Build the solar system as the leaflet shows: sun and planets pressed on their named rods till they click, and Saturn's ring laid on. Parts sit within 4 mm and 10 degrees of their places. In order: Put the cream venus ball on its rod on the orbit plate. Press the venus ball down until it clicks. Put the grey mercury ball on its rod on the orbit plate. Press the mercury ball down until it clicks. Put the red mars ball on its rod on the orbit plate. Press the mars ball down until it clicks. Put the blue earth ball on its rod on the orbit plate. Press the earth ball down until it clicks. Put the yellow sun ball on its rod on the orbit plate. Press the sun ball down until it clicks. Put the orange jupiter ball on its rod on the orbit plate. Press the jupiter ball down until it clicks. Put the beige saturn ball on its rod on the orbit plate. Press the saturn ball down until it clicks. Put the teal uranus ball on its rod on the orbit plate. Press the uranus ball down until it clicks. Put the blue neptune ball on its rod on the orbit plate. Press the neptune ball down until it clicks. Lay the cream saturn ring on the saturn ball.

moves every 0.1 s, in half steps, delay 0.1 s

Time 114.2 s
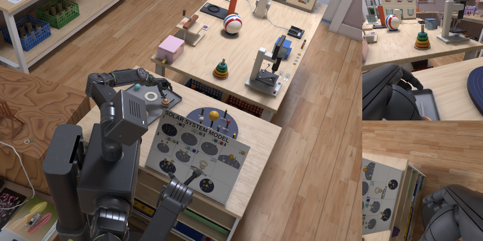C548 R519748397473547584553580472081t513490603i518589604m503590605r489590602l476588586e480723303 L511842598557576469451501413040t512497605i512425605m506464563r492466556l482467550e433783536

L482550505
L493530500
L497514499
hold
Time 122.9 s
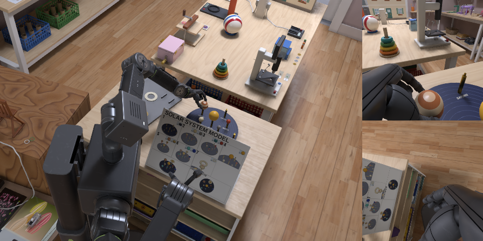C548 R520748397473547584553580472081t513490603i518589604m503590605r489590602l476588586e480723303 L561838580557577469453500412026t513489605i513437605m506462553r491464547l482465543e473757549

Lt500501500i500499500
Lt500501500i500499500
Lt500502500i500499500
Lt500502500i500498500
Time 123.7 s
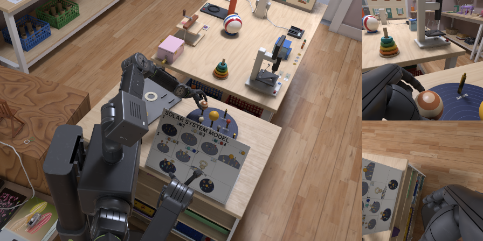C548 R520748397473547584553580472081t513490603i518589604m503590605r489590602l476588586e480723303 L561838580557577469453500412034t513493605i513430606m506463556r491465550l482466545e473757549

L497496499m500500505r500501504l500500503
L497484499r500501504
L498468497t500498500i500502500r500500502l500501503
L497456495t500496500i500504500l501501502
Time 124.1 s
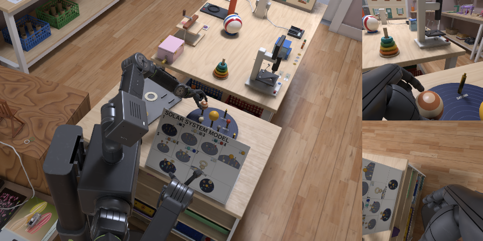C548 R520748397473547584553580472081t513490603i518589604m503590605r489590602l476588586e480723303 L561837580557576469453500412034t513492605i513429606m506463562r492467555l482466548e473755549

L495452492i500504500
L496464490t500496500i500505500
L497476495t500496500i500505500
L498488497i500505500
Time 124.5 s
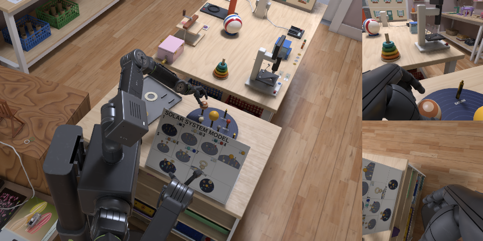C548 R520748397473547584553580472081t513490603i518589604m503590605r489590602l476588586e480723303 L560830579557577470453500412027t513488605i513435606m506463562r492466556l482467550e472750548

L499492498t500496500i500505500
Lt499495500i500506500
Lt499495500i500506500
Lt500495500i500506500
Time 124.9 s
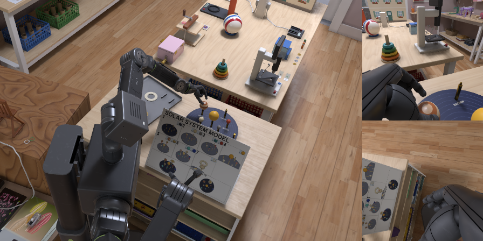C548 R520748397473547584553580472081t513490603i518589604m503590605r489590602l476588586e480723303 L560830579557577469453500412018t513483605i513441606m506463562r492466556l482467550e472750548

Lt500495500i500506500
Lt500494500i500506500
Lt500494500i501506500
Lt500495500i501506500
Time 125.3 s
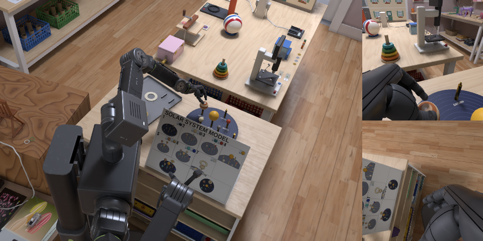C548 R520748397473547584553580472081t513490603i518589604m503590605r489590602l476588586e480723303 L560830579557576469453500412008t513477605i513449606m506463562r492466556l482467550e472750548

L499500498t500494500i501506500
Lt500494499i501506499
L497502499t500494499
Lt500495500
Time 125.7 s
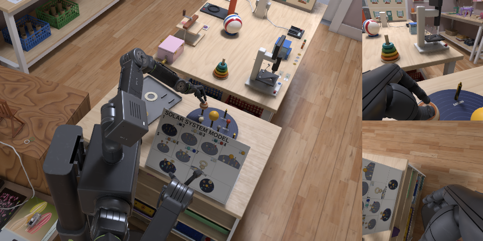C548 R520748397473547584553580472081t513490603i518589604m503590605r489590602l476588586e480723303 L561830579557576469453500412000t513470604i514456605m506463562r492466556l482467550e472750548

L496502498t500496500i500501500
L496508498t500496500
L498516497t500496499i500504499
L499520498t501487495i502514495m500500499r500500498l500500499
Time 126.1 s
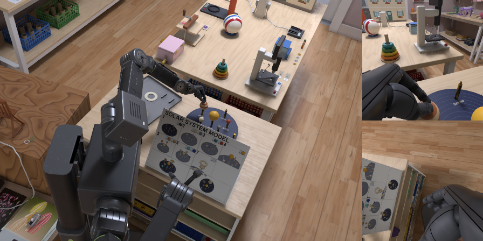C548 R520748397473547584553580472081t513490603i518589604m503590605r489590602l476588586e480723303 L560831579557576469453500412000t513466605i514456606m506463562r492466556l482467550e472751548

L499522498t502484493i503516493m500500497l500500498
L499522498t500490497i501509497r500500497
L499520498t500492497i501507497m500500497l500500498
L499510498
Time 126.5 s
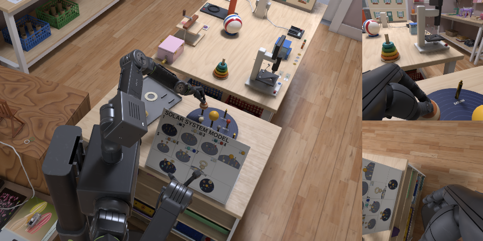C548 R519748396473547584553580472081t513490603i518589604m503590605r489590602l476588586e480723303 L560832579558576470453501412000t513466605i514458605m506463559r492466553l482467548e472752549

L499498498r500499499
L499490498t500495498i501502499m500500501r500499500
L499482498t499502499i499494500m500500503r500500502l500500501
Lt500506500i499488501m499500504r500501503l501501502
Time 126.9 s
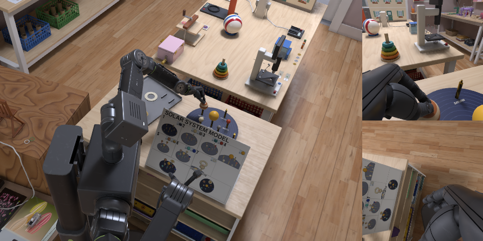C548 R520748397473547584553580472081t513490603i518589604m503590605r489590602l476588586e480723303 L561832579557576469453500412000t513468605i515459605m506463558r492466552l482467547e472751548

L496486498t500506500
Li499493500m500500502
Ll500500501
Lt500501500
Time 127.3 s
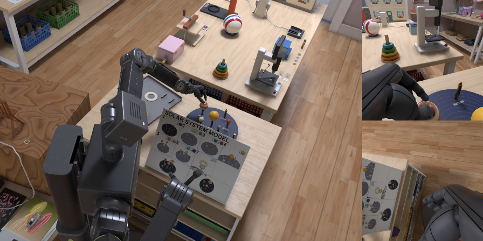C548 R520748397473547584553580472081t513490603i518589604m503590605r489590602l476588586e480723303 L560830579557577469453500412005t513473604i513448605m505463562r492467555l483468549e472750548

Ll500499501
L499484498500502500500t500506500i500494500
L499462498t500511500i500489500
L496430498498504501500t500505500i500495500
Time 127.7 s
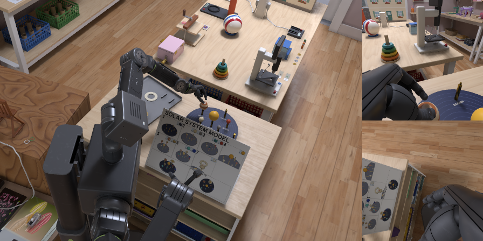C548 R520748397473547584553580472081t513490603i518589604m503590605r489590602l476588586e480723303 L560828579556577469452500412013t513479604i513443605m505463562r492467555l482467550e471749548

L494396494498504501500t500507500i500493500
L485372491498506501500t500510500i500491500
L472360482498506501500t500515500i500485500
L452366469497510502500t500513500i500488500e418438464
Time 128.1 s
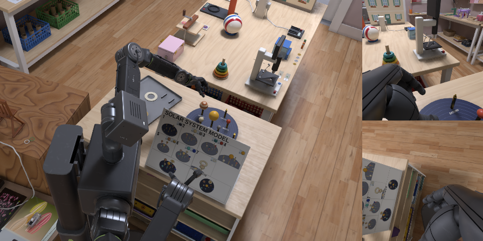C548 R520748397473547584553580472081t513490603i518589604m503590605r489590602l476588586e480723303 L559810578555577467450499413031t513490605i513431605m505463562r492467555l482467550e465739545

L429384455493516504500
L406418441492522505500
L385458431490524506500
L373496431488526508500
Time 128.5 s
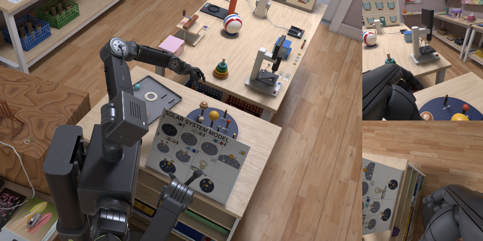C548 R520748397473547584553580472081t513490603i518589604m503590605r489590602l476588586e480723303 L546795570550577460443495418042t513498605i513424605m505463562r492467555l482467550e448733538

L369526439488524508500
L369550455488524508500
L372570475490524506500e409572465
L377584493491524508500e432580475
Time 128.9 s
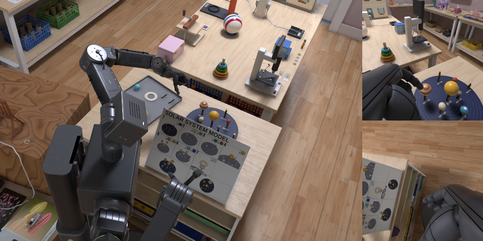C548 R520748397473547584553580472081t513490603i518589604m503590605r489590602l476588586e480723303 L524801562541576450433488426042t513498605i513424605m505463562r492467555l482467550e429742532

L383594510491524508500e452580483
L391600527492522510500e470582493
L399606538492522510500e488580503
L405608544494522509500
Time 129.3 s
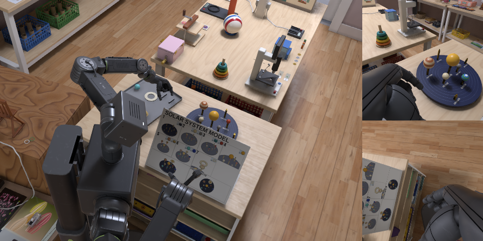C548 R519748397473547584553580472081t513490603i518589604m503590605r489590602l476588586e480723303 L506816565532575442426482436042t513498605i513424605m505463562r492467555l482467550e422755530

L410612548493524512500
L414610548495524510500
L419608547495522510500
L427600542497516507500
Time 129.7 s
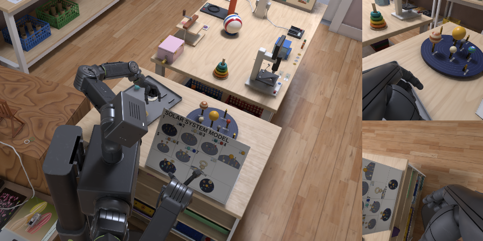C548 R519748397473547584553580472081t513490603i518589604m503590605r489590602l476588586e480724303 L492834573521574436419476446042t513498605i513424605m505463562r492467555l482467550e426768533

L438590533
L454576520
L470560509
L483542504
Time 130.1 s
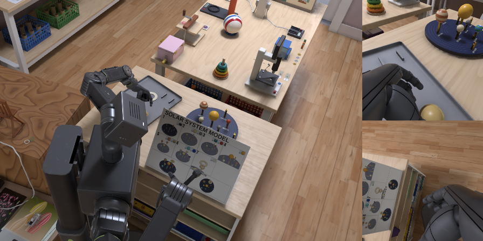C548 R519748397473547584553580472081t513490603i518589604m503590605r489590602l476588586e480724303 L483847578517574434417475450042t513498605i513424605m505463562r492467555l482467550e430778535

hold
L497508499501500502500
hold
hold
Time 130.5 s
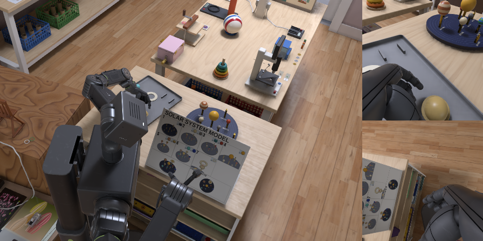C548 R519748397473547584553580472081t513490603i518589604m503590605r489590602l476588586e480724303 L482850578517574435418474450042t513498605i513424605m505463562r492467555l482467550e431779535

hold
hold
L502500499
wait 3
L501508490
L503518482e492518488
L504524476e490520485
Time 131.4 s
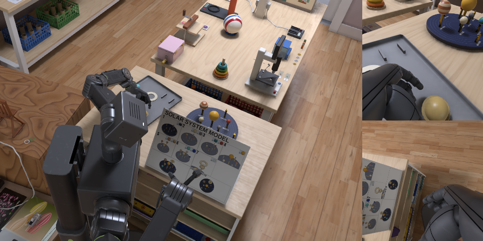C548 R519748397473547584553580472081t513490603i518589604m503590605r489590602l476588586e480724303 L482851577516574435418474450042t513498605i513424605m505463562r492467555l482467550e430780535

L504522476e491518487
L503516482e493510493
L501510487t500497500i500503500e495506496
L501506494497500507500t500495500i500506500
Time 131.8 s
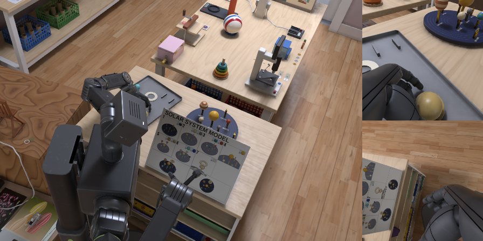C548 R519748397473547584553580472081t513490603i518589604m503590605r489590602l476588586e480723303 L483855574517574435418474450042t513498605i513424605m505463562r492467555l482467550e429783533

L502502496492500514500
L502500499489500519500t500496500i500505500
L503500501487500520500t500497500i500505500
L503500501487500520500t500497500i500505500
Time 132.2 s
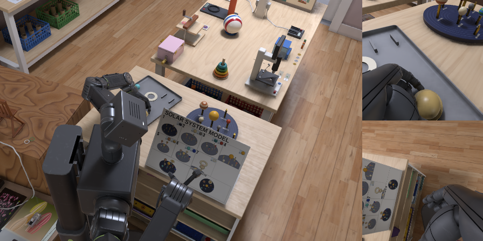C548 R519748397473547584553580472081t513490603i518589604m503590605r489590602l476588586e480723303 L483855574511572432420466451033t513493605i513431605m505463562r492467555l482467550e432781535

L503500501490500521500t500497500i500505500
L500500500491500515500t500496500i500505500
Lt500496500i500505500
L500498500t500496500i500505500
